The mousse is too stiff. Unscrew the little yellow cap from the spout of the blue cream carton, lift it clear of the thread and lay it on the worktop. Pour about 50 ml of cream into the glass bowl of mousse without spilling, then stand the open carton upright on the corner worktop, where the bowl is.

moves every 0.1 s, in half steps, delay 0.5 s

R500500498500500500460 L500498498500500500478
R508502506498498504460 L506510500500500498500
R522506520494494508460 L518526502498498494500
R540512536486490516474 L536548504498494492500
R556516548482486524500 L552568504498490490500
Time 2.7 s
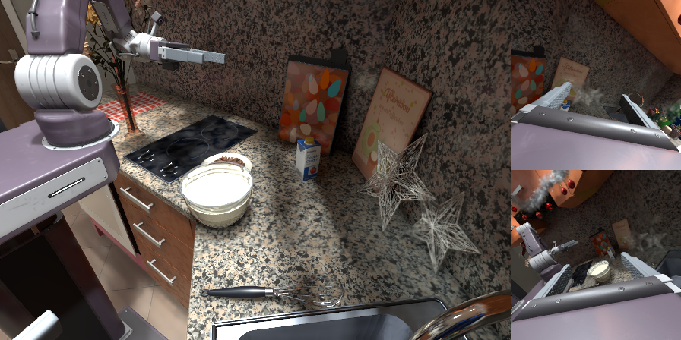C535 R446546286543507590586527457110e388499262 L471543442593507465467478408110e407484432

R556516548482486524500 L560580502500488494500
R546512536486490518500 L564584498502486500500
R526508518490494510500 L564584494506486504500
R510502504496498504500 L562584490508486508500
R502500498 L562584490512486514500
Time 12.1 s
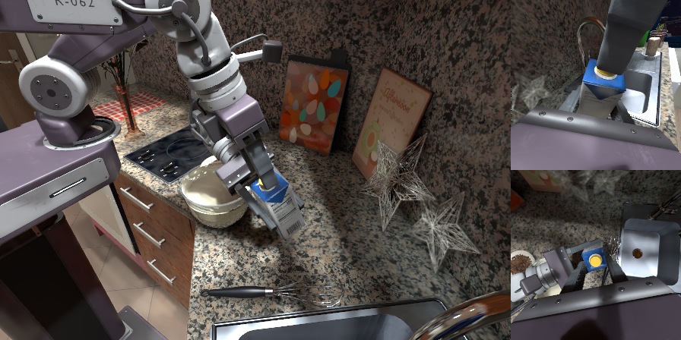C535 R500569348534593512542496409046e415508325 L511590346559538429420535452055e466501394

hold
R496498498500500500491
R494498500
hold
hold
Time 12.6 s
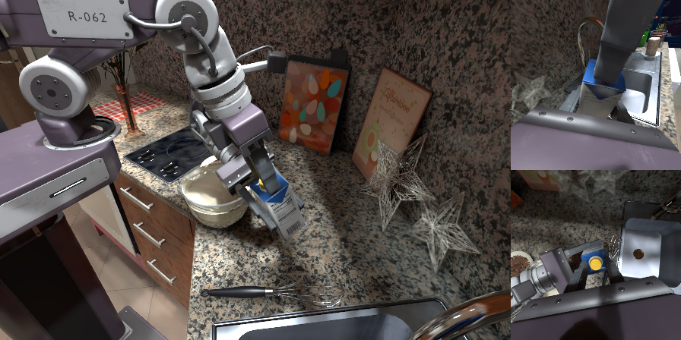C535 R501571349534593512542496409029e416510325 L511590346559538429420535452055e466501394

R494498500500500500491
hold
R494498498
hold
R492498498
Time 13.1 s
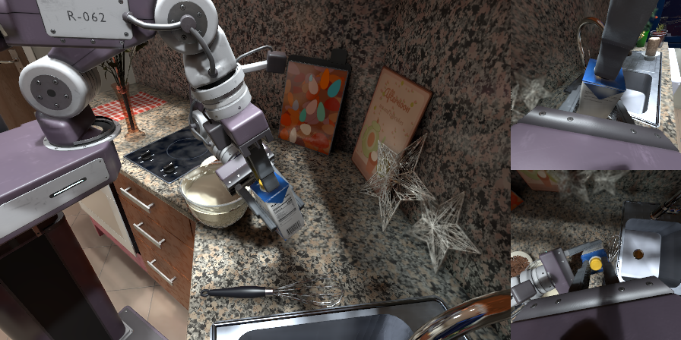C535 R501571349534593512542496409026e416509325 L511590346559538429420535452055e466501394

hold
hold
hold
R494498500486460496500
R494498500472420490500
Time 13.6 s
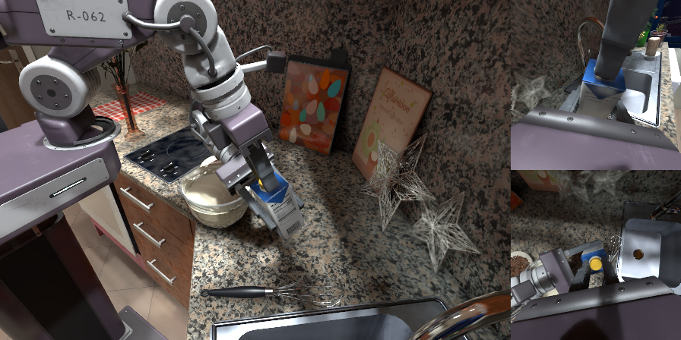C535 R501571349534593512542496409026e416509325 L511590346559537429420535452055e466501394

R494498498464400486500
R494498498462398486500
R494496498462398488500
R494496498462398488500
R494498498462398486500
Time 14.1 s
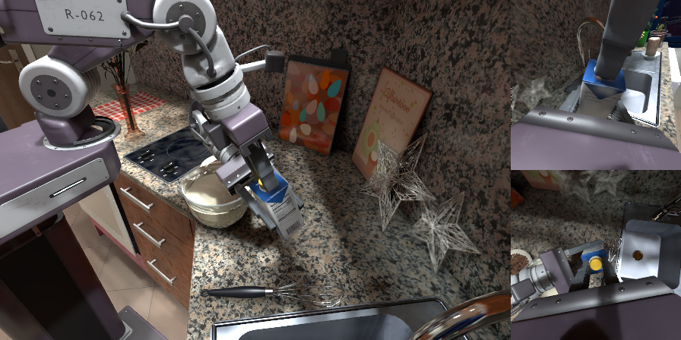C535 R501571349534593512558489419026e415509325 L511590346560537429420535451055e466501394

R494498498462398486500
R492498498462398486500
R494496498462400486500
R494496498462400486500
R496496498462398486500
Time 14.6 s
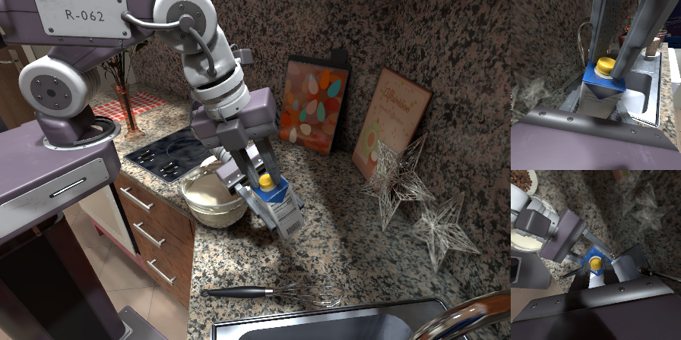C535 R501571349534593513594466502026e415509325 L511590346559537429420535452055e466501394

R496498498462398486500
R496496498462400484500
R494496498462400484500
R494496498460398484500
R496496500460398484500
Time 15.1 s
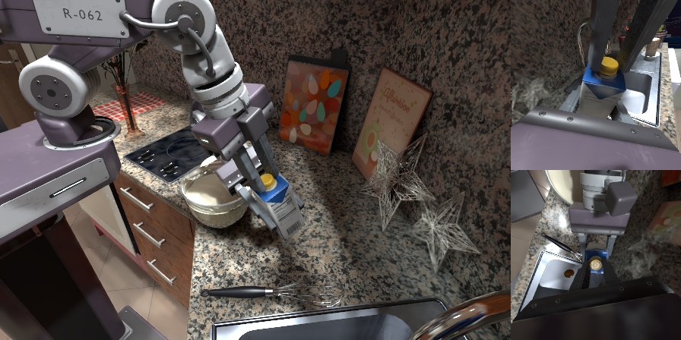C535 R501571349534593513555469578026e415508325 L511590346559537429420535452055e466501394

R496496500462398484500
R496496500462400484500
R496496498462400484500
R496496500462398486500
R496496500464398486500
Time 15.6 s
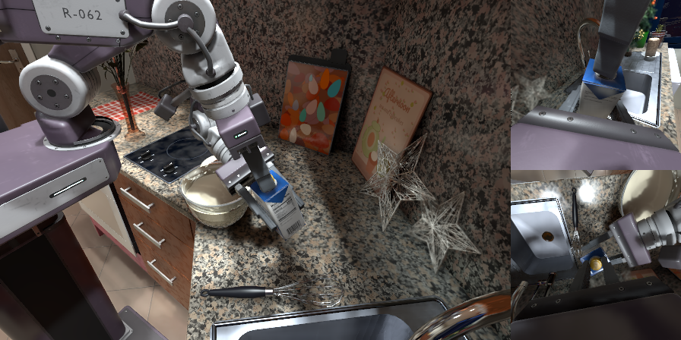C535 R501571349534593513467499594026e415508325 L511590346559537429420535452055e466501394

R496496500464398484500
R496496500464398484500
R496494500464398486500
R496494500464398486500
R494494500464398484500
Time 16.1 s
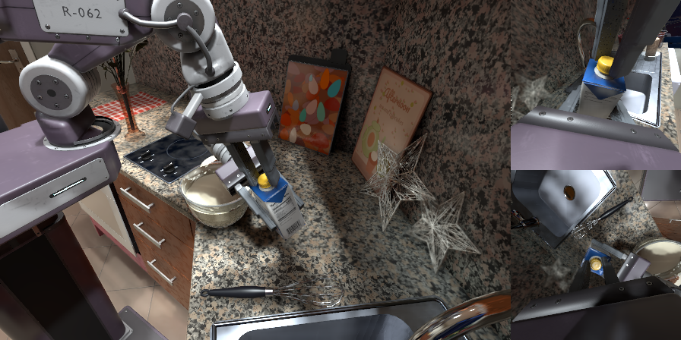C535 R500571349533593512408529528026e415508325 L511590346560537429420536452055e466501394

R494494498464398486500
R494494498462398486500
R494496498466406486500
R496496500478440490500
R496498498492476496500
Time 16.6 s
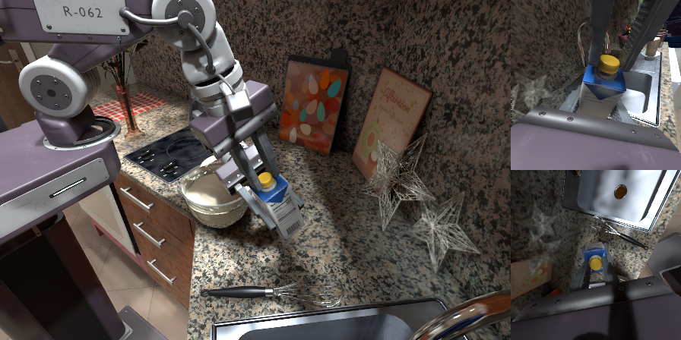C535 R501570349534593512437532429026e415508325 L511590346559537429420535452055e466501394

hold
R494498498500500500500
R494498500
R492494500
R490484498500502500500
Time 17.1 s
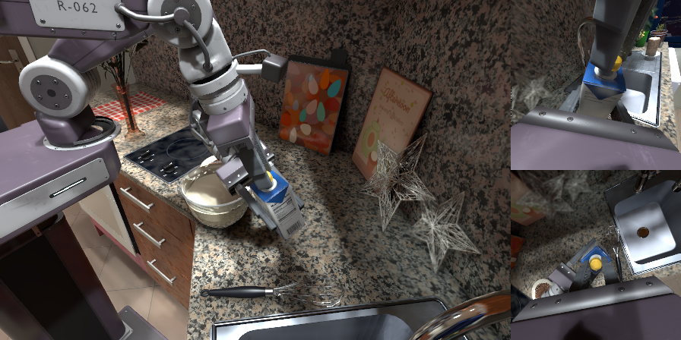C535 R500569349534593512504512401026e415507325 L511590346559538429420535452055e466501394

R484476496500506502500
R476476494498514504500
R468484494498522506500 L502498502500502498500
R464496496498528510500 L514502506500504498500
R460518500496532514500 L530496512500506498500
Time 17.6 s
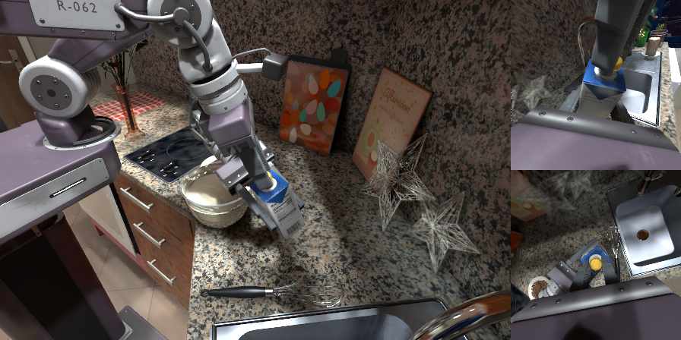C535 R500569349534593512504512401026e414506325 L511590346559538429420535452055e466501394

R456540502496530518500 L546482520502510496500
R454562504498522520500 L550456530502514494500
R454580506498510520500 L542426536502516492500
R454592506498498520500 L524404536502516492500
R460594506500488518500 L506394534502518492500
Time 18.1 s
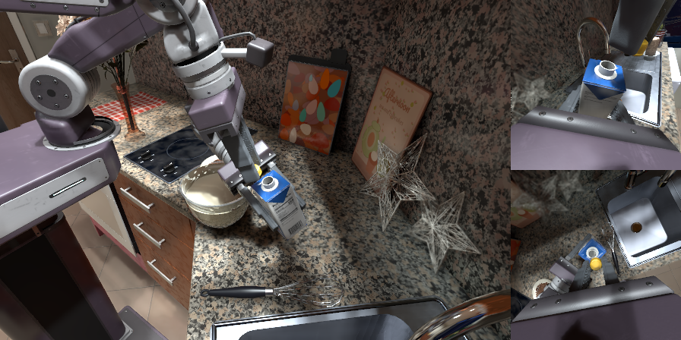C535 R494566348530595506486510401026e411502327 L513591347558537428419536453055e466502396

R466594506500480514500 L494400530502516494500
R472596504498474512500 L488416526500514496500
R476598504498472510500 L486438520498512496500
R482598504498472508500 L486456514498510496500
R484598504500474508500 L488470510500508496500
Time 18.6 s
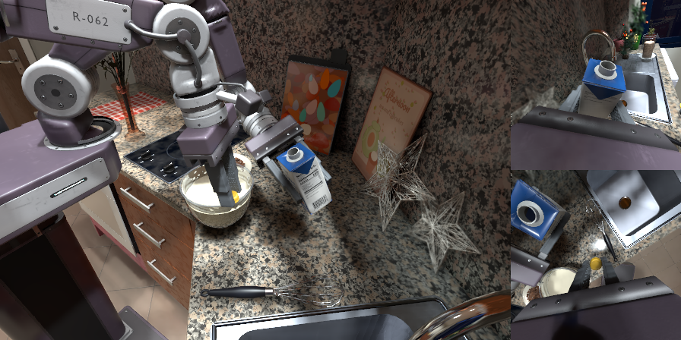C535 R483585349514599500475504403026e414509329 L524575355550536421415540465055e459493401

R486598502500478506500 L490480506500506498500
R490590500500484502500 L492486502500504498500
R492574500500490500500
R494554500
R496538500500498500500
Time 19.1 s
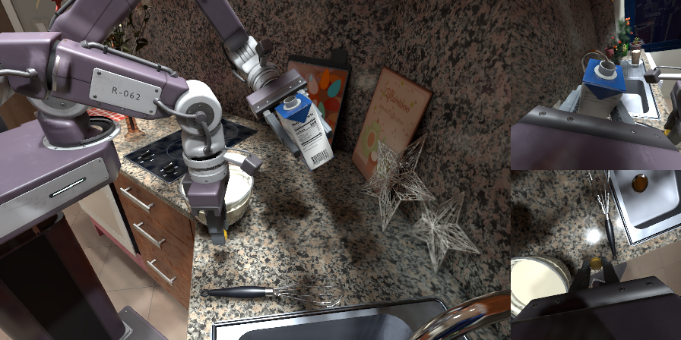C535 R478608351504600500495501400026e418520331 L522559361542535416414543474055e453488403

R498526500
R496516500
R496508500
hold
R496502500500500500520
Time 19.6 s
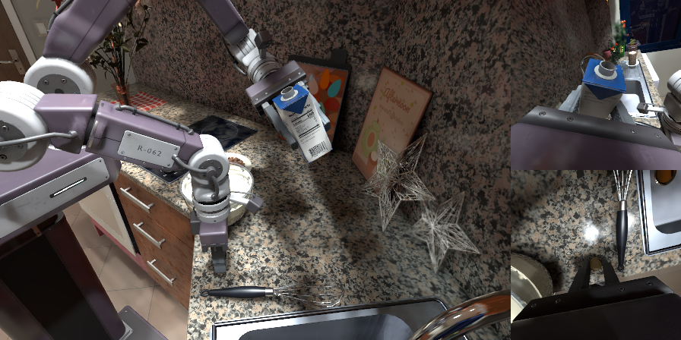C535 R476631351500600500508500400026e420538332 L521557362540534415413544477055e452487404

hold
hold
hold
R496496498
hold
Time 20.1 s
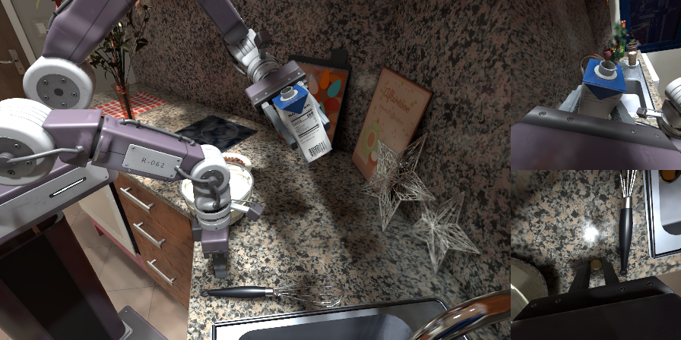C535 R476634351500600500508500400026e420541332 L521557362540534415413544477055e452487404

hold
hold
hold
hold
hold
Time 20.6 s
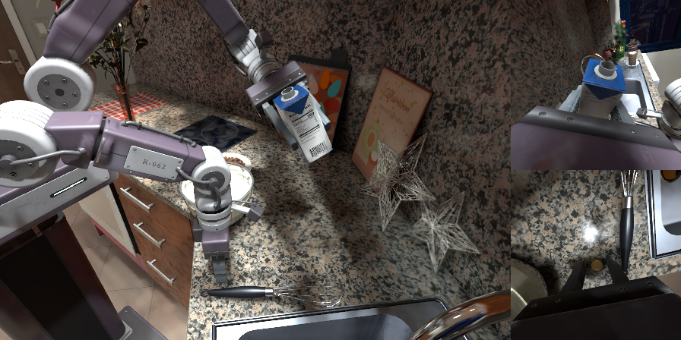C535 R476635351500600500508500400046e420541332 L521557362540534415413544477055e452487404

hold
hold
R502478500502500496500 L502512486500504496500
R508460502502500490500 L510532472502510492500
R520450504504502480500 L516558462504518486500
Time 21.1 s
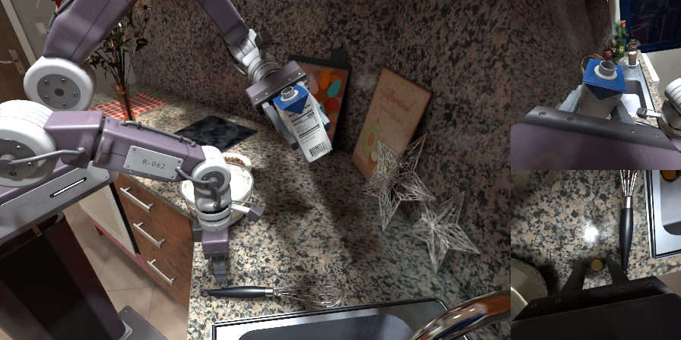C535 R476635351500600500508500400046e420541332 L521557362540534415413544477055e452487404

R528452506508502472500 L514576466508522478500
R534454504510500468500 L496582494508520472500
R536454500510500466500 L476576530508514470500
R538450494508500466500 L458556562508506472500
R538448488508500466500 L449538580506498476500
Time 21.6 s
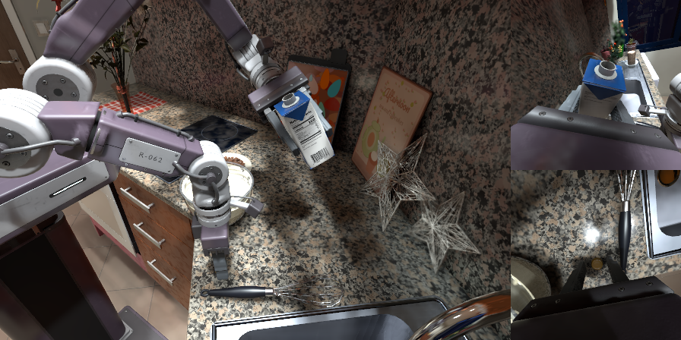C535 R477631351503600501508501400046e420535332 L522560359538534414414546480055e455490403

R532452484508498472500 L443522586506492480500
R524458484506498480500 L441514586506488482500
R516470486504500488500 L439508584506484482500
R508482492502500494500 L439506582506482482500
R502492496 L445504574506482476500
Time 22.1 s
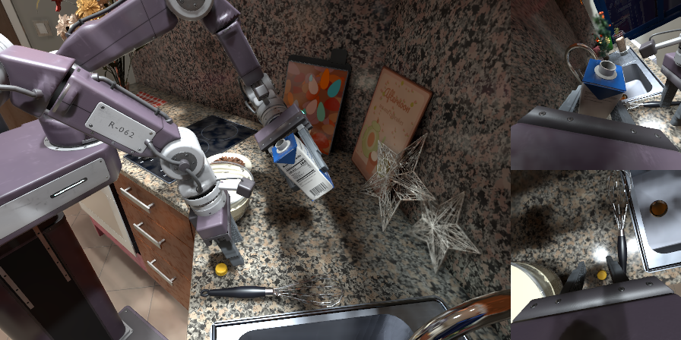C535 R487619352530595508508506401046e417516330 L521579361533531411425566495055e464505409

L452502560508486470500
L468502538508490468500
L484502518508494466500
L494504504508498464500
L498502500510500462500
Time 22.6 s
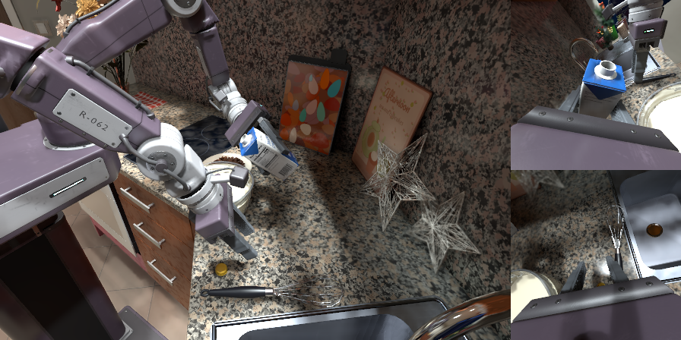C535 R493610348545589513510509401046e415509327 L506584384549528418438578490055e455505426

L500502498510500462500
L498500500508500466500
L498498500506500476500
L498496500504500486500
L498496498502500492500
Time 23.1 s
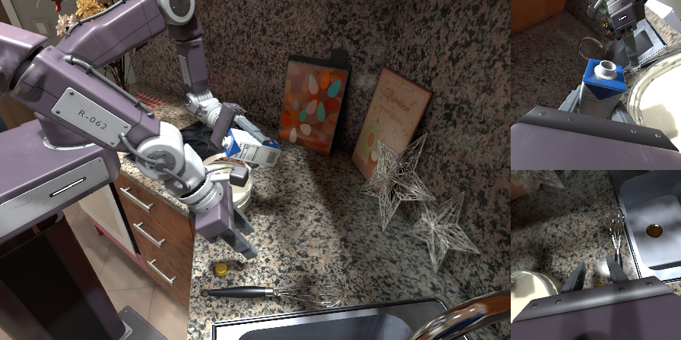C535 R493610348545588513510509401046e415509326 L499585393563515424468594492055e449513437

L496496498502500494500
L496496498502500494500
hold
L498498498500500496500
L498498498500500496500
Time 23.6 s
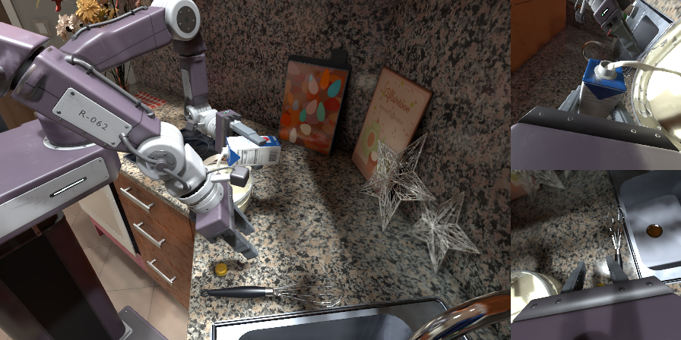C535 R493610349545588513510509401046e415509326 L500586393565505424490599498055e450519439

hold
L498496500500500498500
hold
hold
hold
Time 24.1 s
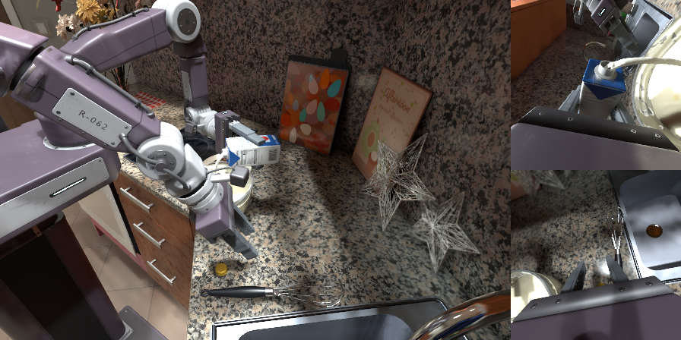C535 R493610348545588513510509401046e415509326 L500586393565503424494600499055e450520439

hold
hold
L498498498500500502500
L498498498498500514500
L496498498494500526500
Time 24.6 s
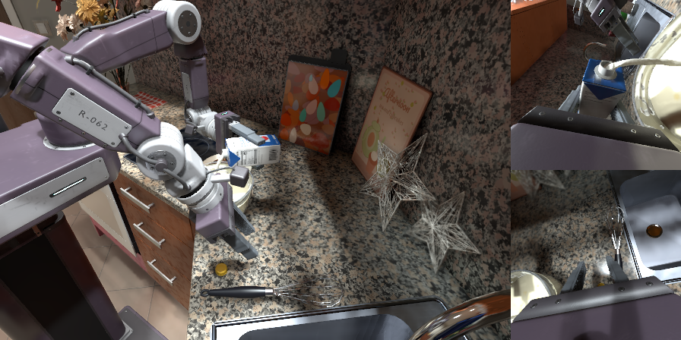C535 R493610348545588513510509401046e415509326 L500586393565502424496600498055e450521440

L496496498492500534500
L496496498492500536500
L496494498492500536500
L498494498490500536500
L498494498490500534500
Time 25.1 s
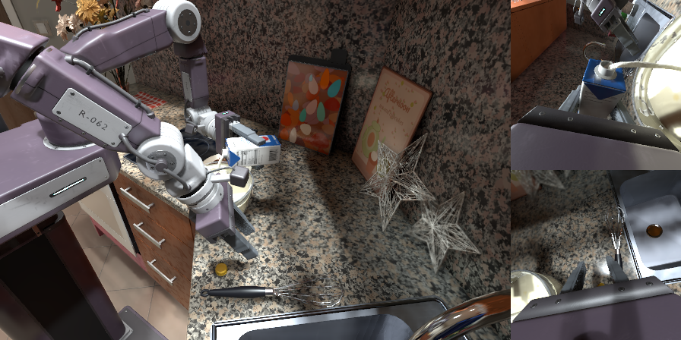C535 R494610348545589513510509401046e415509326 L500586393565504424492600498055e450520439

L500496498492500534500
L504498498492498534500
L508502498490498536500
L512506498490496534500
L516510498490494534500
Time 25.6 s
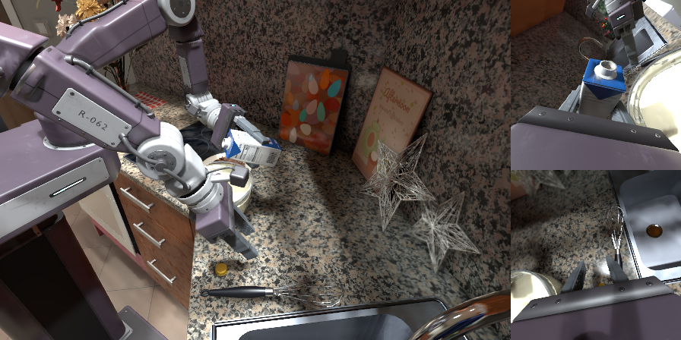C535 R493610348545588513510509401046e415509327 L499585393561520423458590490055e449508435

L518512498490494534500
L520512498488494534500
L520514500488494534500
L518512498490494534500
L514510498492496528500
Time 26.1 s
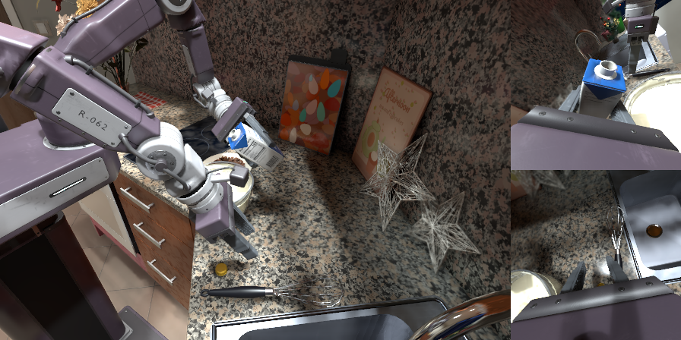C535 R493610348545588513510509401046e415509327 L501586393555531422434573483055e449504431

L510506498494496520500
L506502500496498512500
L502500500
hold
hold
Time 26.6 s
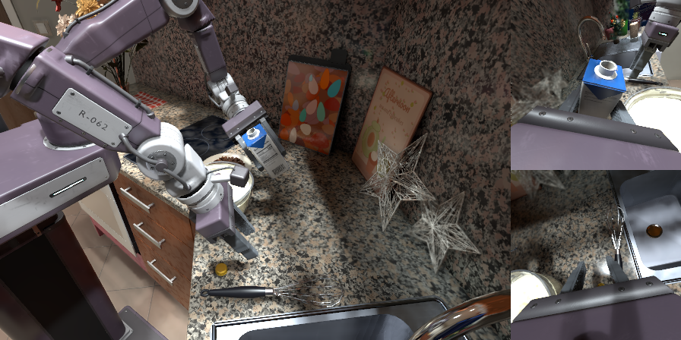C535 R494610348545588513510509401046e415509326 L507590393547539421416547474055e453506428

L496496498500500500500
hold
hold
hold
L510512502498498506500
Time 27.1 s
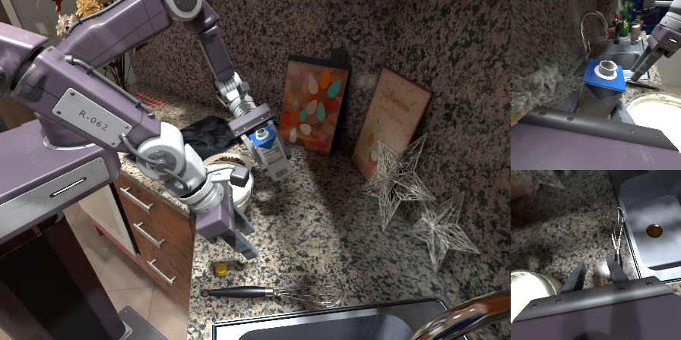C535 R494610348545588513510509401046e415509326 L509592393544542420412537471055e455507427

L524530502496498514500
L532552500492496522500
L534568500490494530500
L526580498490494532500
L516582498492492532500
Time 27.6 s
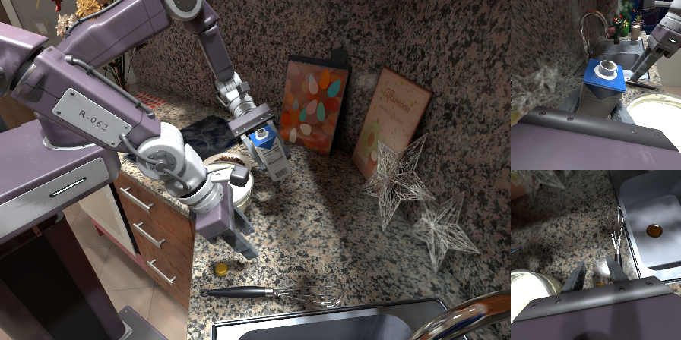C535 R494610348545588513510509401046e415509326 L509592393544542420412537471055e456508427

L506574496494492526500
L500562498496494518500
L496546498498498508500
L496534498498498504500
L498520500
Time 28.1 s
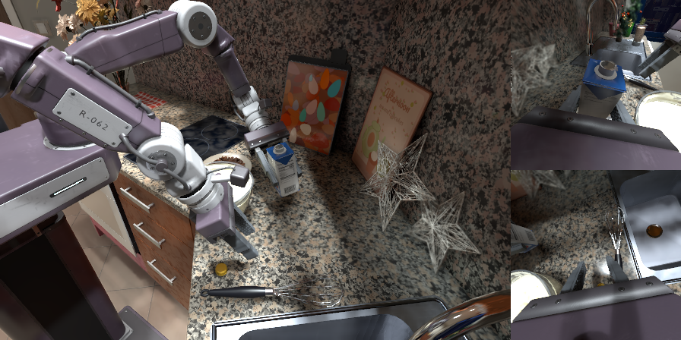C535 R494610348545588513510509401046e415509326 L517608393535545418407512467055e463527427

L498510500
L496502500
hold
hold
hold
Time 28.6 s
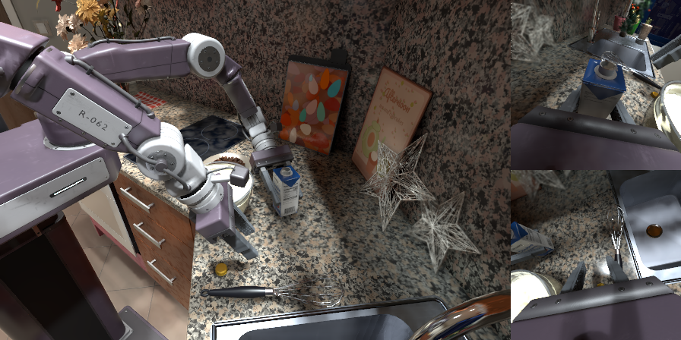C535 R494610348545588513510509401046e415509326 L518622392533546417407500463055e465539427

hold
hold
hold
hold
hold
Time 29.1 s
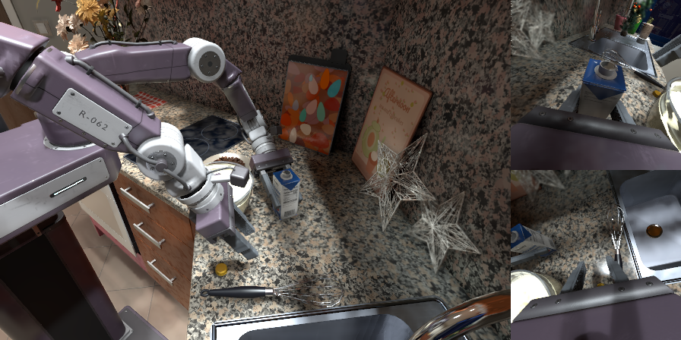C535 R494610348545589513510509401046e415509326 L518623392533546418407500463055e465540427

L498498498500500500534
hold
hold
hold
hold
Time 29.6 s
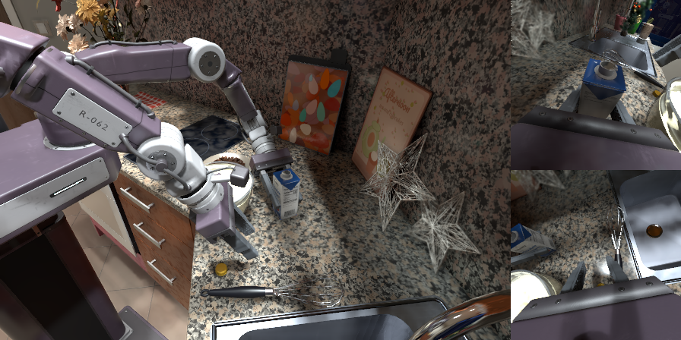C535 R494610348545589513510509401046e415509326 L518623392533546418407500463055e465539427

hold
L496496502
L492488514
L484476528
L476454550
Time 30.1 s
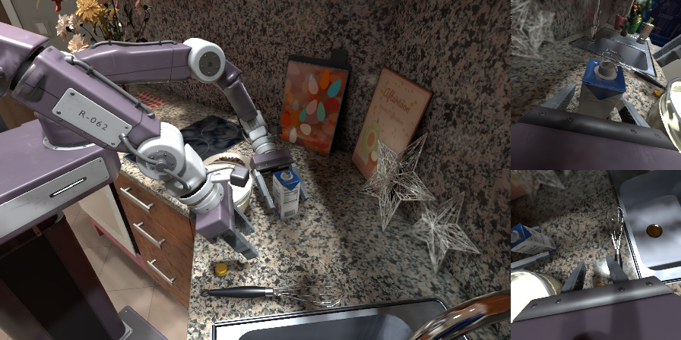C535 R494610348545588513510509401046e415509326 L518623392533546418407500463089e465540427

L470432564
L470418568
L472416560
L480434542500502500500
L488456524
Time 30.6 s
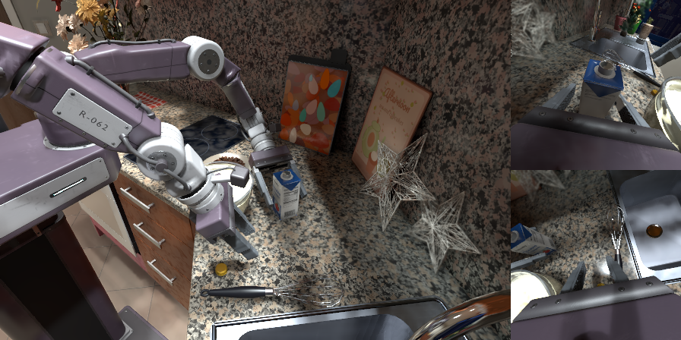C535 R494610348545589513510509401046e415509326 L516620396533546418407500463089e462536430

L494478510
hold
hold
hold
hold
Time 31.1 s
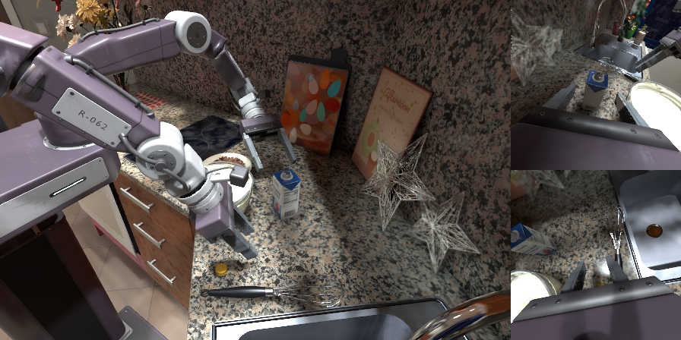C535 R493610348545588513510509401046e415509326 L510603411533547418407500463089e456524436

hold
hold
L498498496
hold
hold
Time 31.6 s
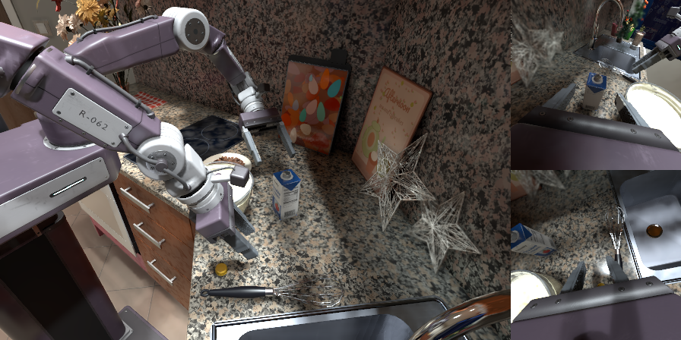C535 R494610348545588513510509401046e415509326 L510601412532546418407500463089e455524436

hold
hold
hold
hold
hold
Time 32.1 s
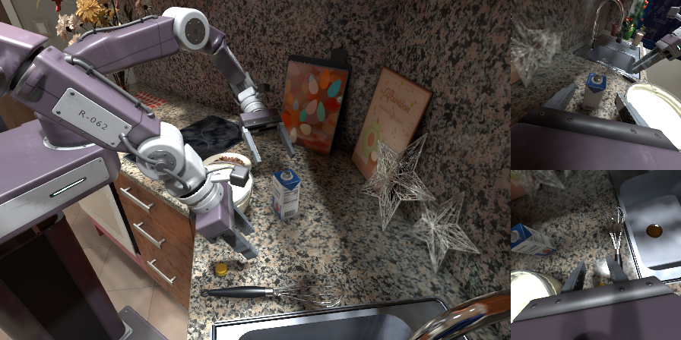C535 R493610348545588513510509401046e415509326 L510601411532546417407500463089e455524436

hold
hold
hold
hold
hold
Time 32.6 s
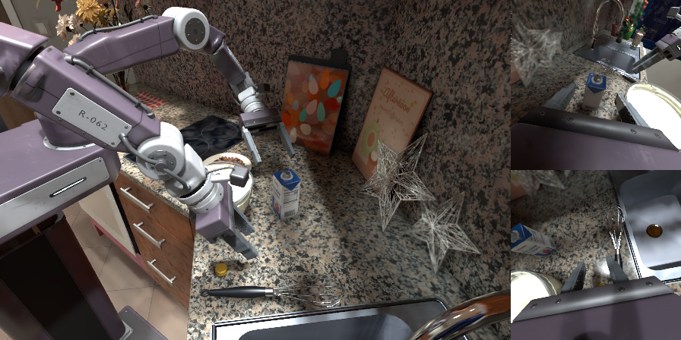C535 R493610348545588513510509401046e415509326 L510601412532546417407500463089e455524436

hold
hold
hold
hold
hold
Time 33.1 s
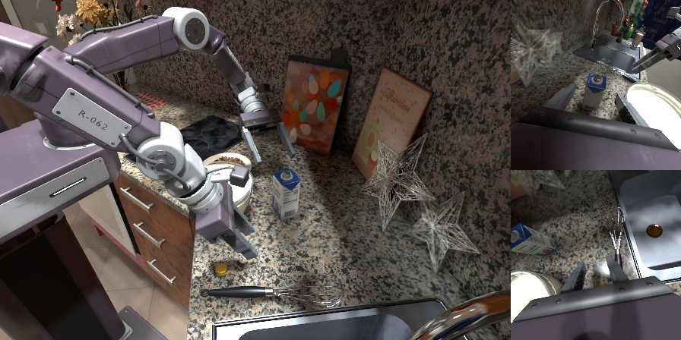C535 R493610348545588513510509401046e415509326 L510601412532546417407500463089e455524436

hold
hold
hold
hold
hold
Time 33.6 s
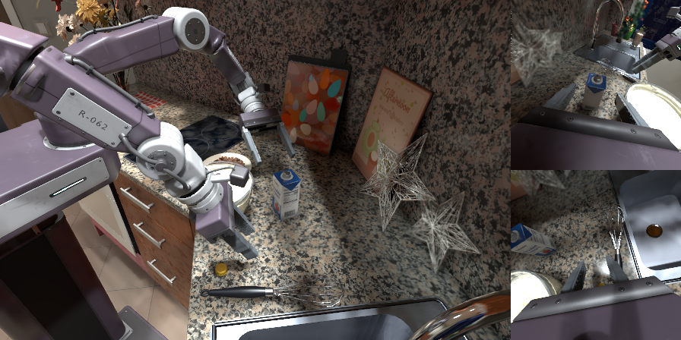C535 R493610348545588513510509401046e415509326 L510601412532546417407500463089e455524436

done
